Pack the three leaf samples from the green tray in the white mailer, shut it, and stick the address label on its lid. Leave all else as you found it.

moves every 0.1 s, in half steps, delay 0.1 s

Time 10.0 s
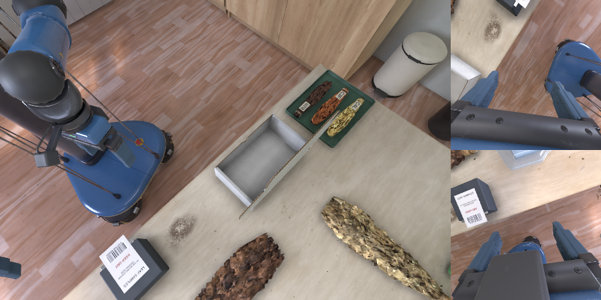C567 R387626232521594472418501443094e334590315 L436623299507599485407512534094e398586377

hold
B501502499
B502507496
B505515491
B508522486
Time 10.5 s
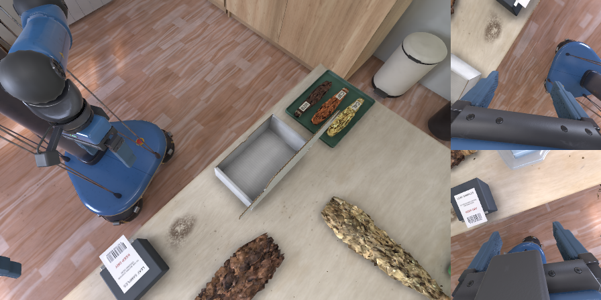C567 R387626233521594472417501444094e336590318 L437622300507599485407512536094e400586379

B511529482
B512535479
B515541475
B517546471
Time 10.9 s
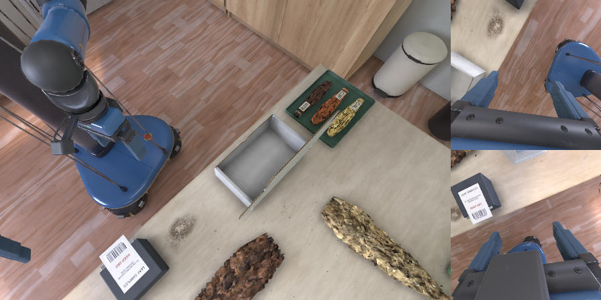C567 R390626243519594470414501449094e344590329 L444623306506599484410512542094e412586387

B519551468
B520556466
B522559463
B523562461
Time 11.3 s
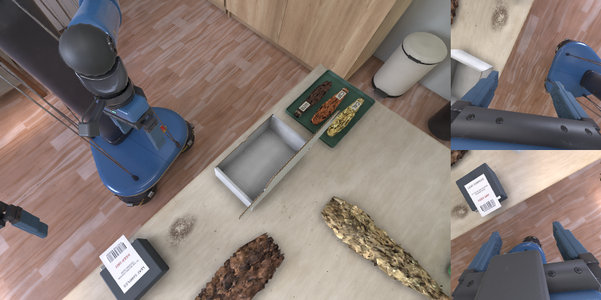C567 R395626256515594469409501458094e359590348 L456622314504599484415512551094e433586397

B525564460
B525565460
B525565459
B525565459
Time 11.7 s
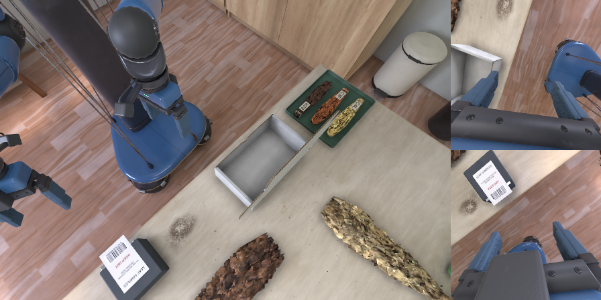C567 R405626272511594467405501470094e380590367 L472622321502599483422512561094e459586407

B525565459
B524563460
B522561462
B521557465
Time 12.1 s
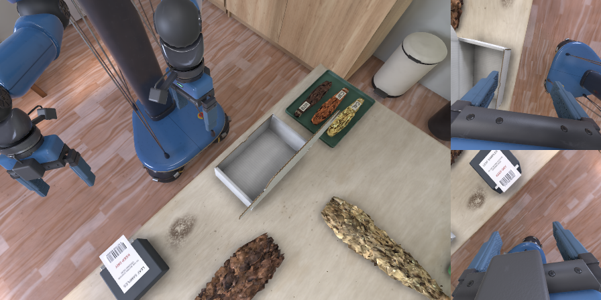C567 R415626286507594466402501482094e402590383 L488622327500599483430512570094e485586413

B520554467
B518549469
B516544472
B513537477
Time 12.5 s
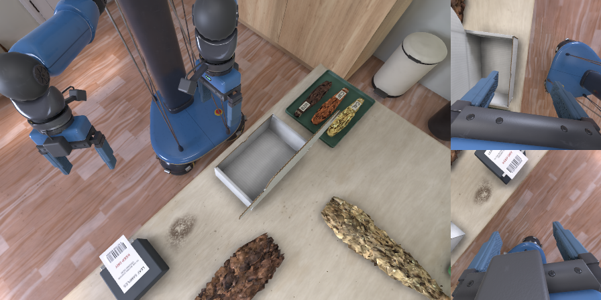C567 R423626295504594465400501490094e416590392 L500623329498599483436512576094e502586416

B511531481
B509525484
B507519488
B504512493
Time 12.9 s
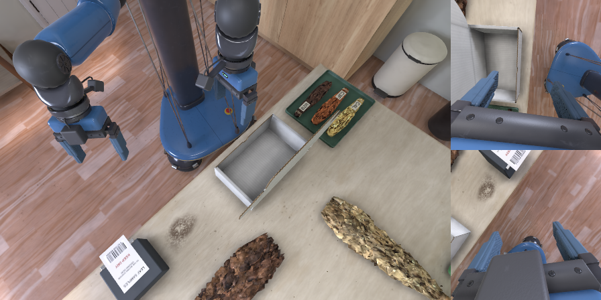C567 R429626301502594465400501496094e430590399 L508623330497599484441512580094e518586416

hold
hold
hold
hold
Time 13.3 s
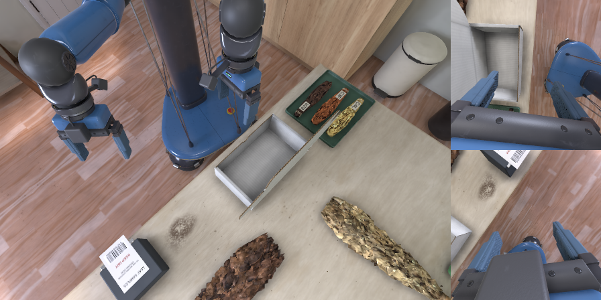C567 R430626301502594465400501497094e431590399 L508623330497599484441512580094e519586416

hold
hold
hold
R500508500e500510500 L500510500e500510500
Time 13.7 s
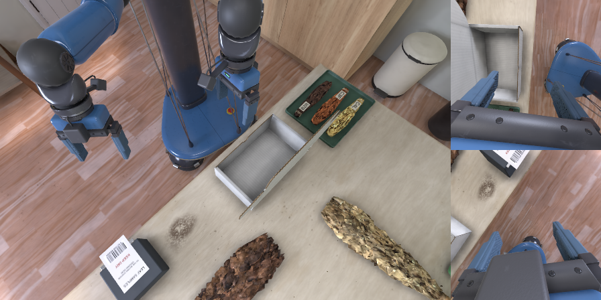C567 R430626301502594465400501497094e431590399 L508623330497599484441512580094e519586416

R498526501e500526500 L498524501e500526500
R498542501e500538500 L498540501e500538500
R500548500e501542502 L500548500e501542502
R502548499e501542502 L500550500e501542502
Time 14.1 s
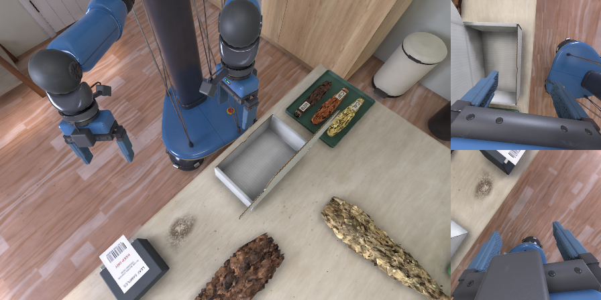C567 R430635301502594465400501497094e431597400 L508631330497599484441512580094e519593417

R502542499e500540500 L500544500e500542500
R500538500e500540500 L500538500e500540500
R498528501e499540498 L500528500e499540498
R498514501e499526498 Le499526498
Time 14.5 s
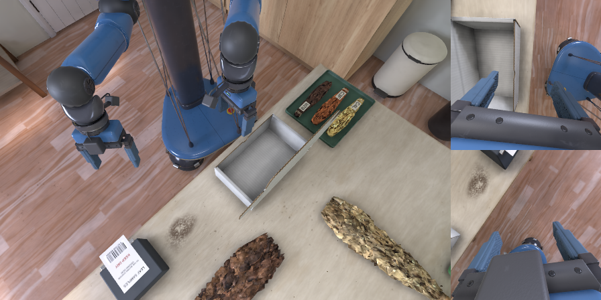C567 R430643301502594465400501497094e431606400 L508640330497599484441512580094e519602417

R500502500 L500502500
hold
hold
L501500502
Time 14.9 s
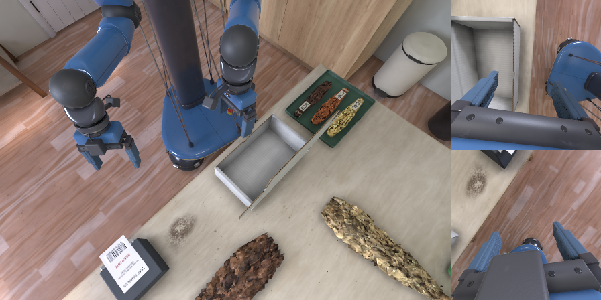C567 R430643301502594465400501497094e431607399 L508640330497599484441512580094e519603416

R502502499500498500460 L503500503500500500460
R520514491507480502460 L521506512497500505460
R544526480514456504460 L544514526495498510460
R566528471518436505500 L564520536492496513500
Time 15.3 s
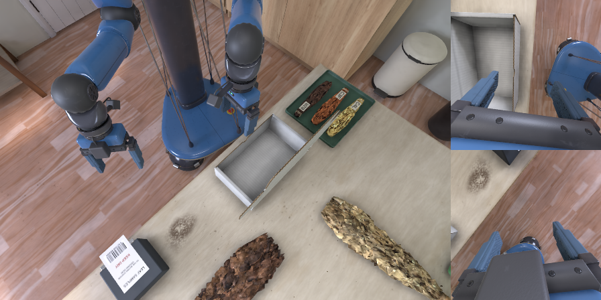C567 R434646299506595470402500480083e431608394 L513641333494598482440511579093e521605421

R580526466521422502460 L576524543490496514500
R583514463520416498461 L580524546488498516471
R583500463517414493500 L578524547488498516500
R583486463515414487500 L578524547490496516500
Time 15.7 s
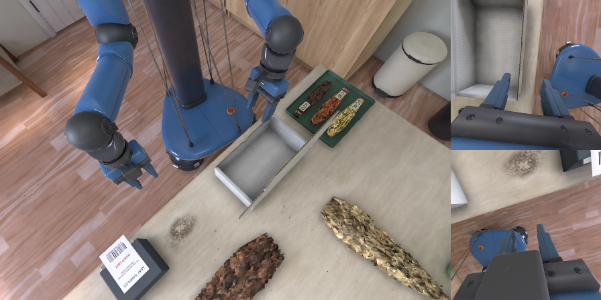C567 R452650291519598493432508427029e433607373 L530646343482595473437510577054e524607435

R583476463511414482500 L578524547490496516500
R583468463507416477500 L578524547490496516500
R583464463506418473500 L578524547490496516500
R583462463504418467500 L580524546490498516500
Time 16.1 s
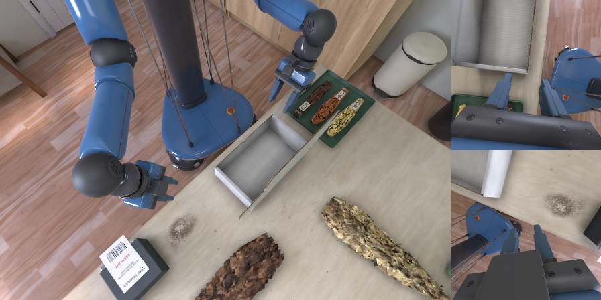C567 R471644282532593516492520402029e438600351 L547652353471589466434507575050e524608442

R583462463501420462500 L580524546490498516500
R582462461497424457500 L580524546491498518500
R580462462496428455500 L580522548491498518500
R566468471496442459500 L580522546492496515500
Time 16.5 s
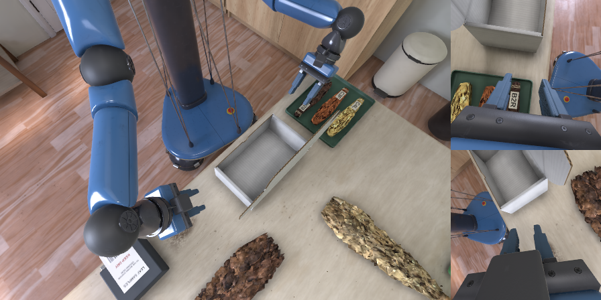C567 R489635274543582538553512416029e445585329 L565657363460582459432504573050e529607440

R548478479496458468500 L577522545492496515500
R526488490496478482500 L563518539493498513500
R508494498498494492500 L548512531495500510500
R499500503499500498500 L524506517
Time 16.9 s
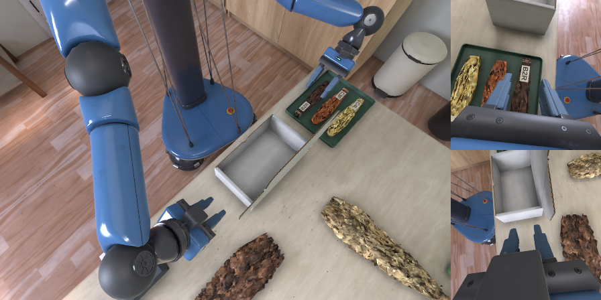C567 R496632271547575546569500428029e448576321 L580661371452574453431500572050e538606437

hold
R498502501 L500500500
hold
hold
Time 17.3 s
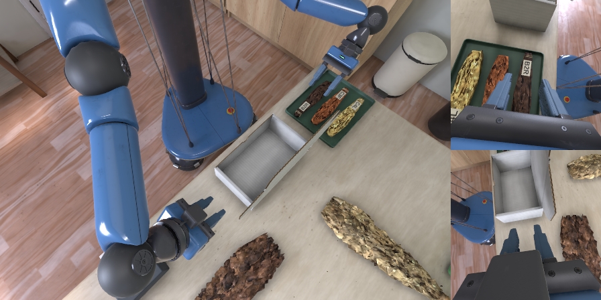C567 R495632271548575545569500428029e448576321 L581661372452574453431500572050e539606436

L500500500
L500504500500498500504
L499512503
L499520504
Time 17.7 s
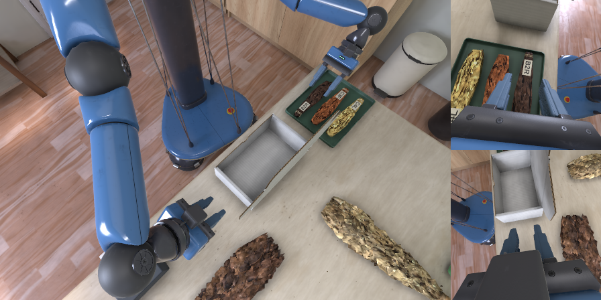C567 R495632271547575545569500428029e448576321 L581662372452574453430500572050e539606436

L499526504
L501526502
L501522502
L501518502
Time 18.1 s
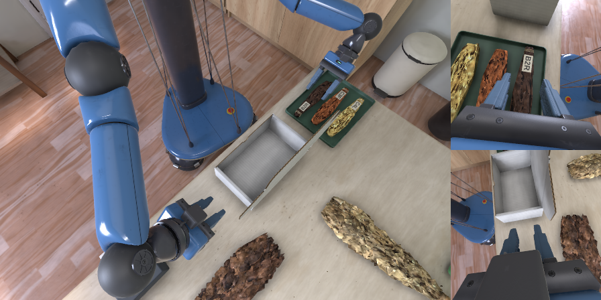C567 R495632271547575545569500428029e448576321 L581668373452574453430500572054e540606436

L501516502
L500514500
L500512500
L500508500
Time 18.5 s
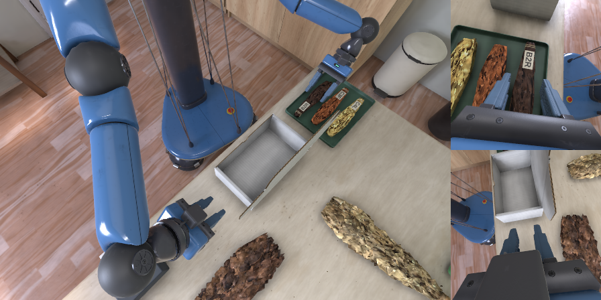C567 R495632271547575545569500428029e448576321 L581671373452574453430500572054e540606436

L500504500
hold
hold
L498500501500500500484
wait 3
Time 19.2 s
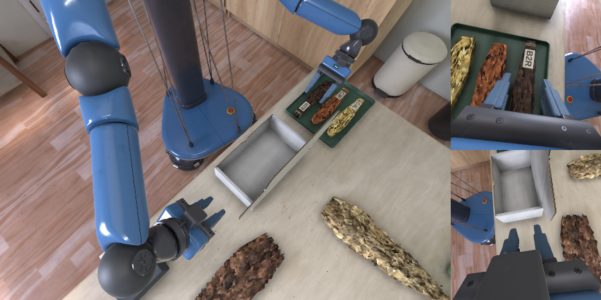C567 R495632271547575545569500428029e448576321 L581672373452574453430500572054e541605436

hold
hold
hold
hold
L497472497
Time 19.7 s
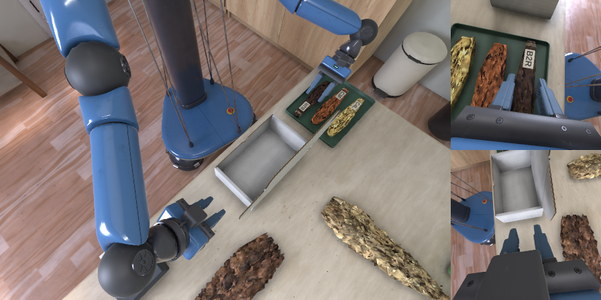C567 R495632271547575545569500428029e448576321 L581672373452574453430500572039e541605436

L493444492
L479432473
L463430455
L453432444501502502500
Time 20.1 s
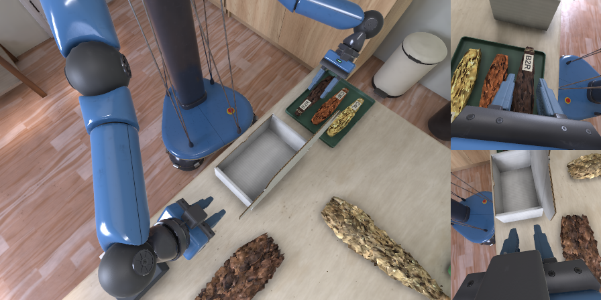C567 R495632271547575545569500428029e448576321 L577660368453575453430500571038e536606437

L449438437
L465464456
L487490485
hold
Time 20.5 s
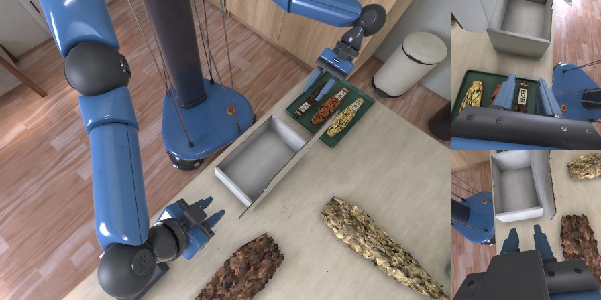C567 R495632271548575545569500428029e448576321 L568650358452575454431500572038e534606435

L501500502500500500512
L511508513
L529520531
L545532549
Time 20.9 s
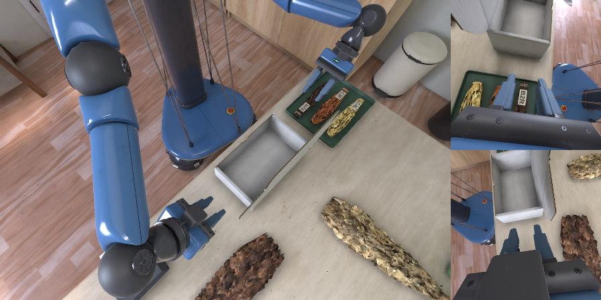C567 R495632271547575545569500428029e448576321 L570651360452575454431500572041e535606436

L555540560500502500500
L552538559
L540528546
L524518528
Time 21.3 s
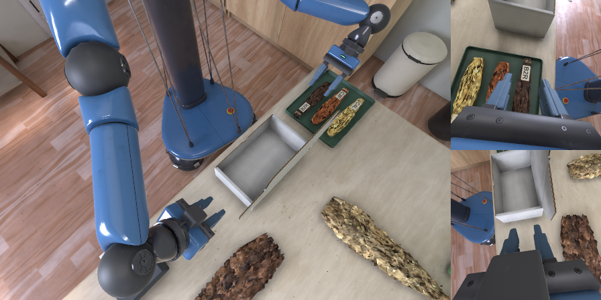C567 R495632271547575545569500428029e448576321 L581659372451574454431499573050e540606436

L510506512499500498500
hold
hold
L497504499
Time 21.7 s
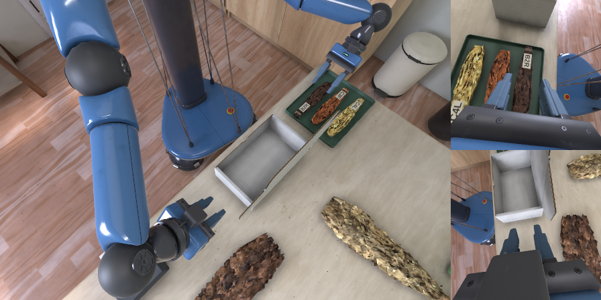C567 R495632271548575545569500428029e448576321 L583661374452574454431500573050e541605436

L491520492
L483536485
L483542485
L488540489500498500500
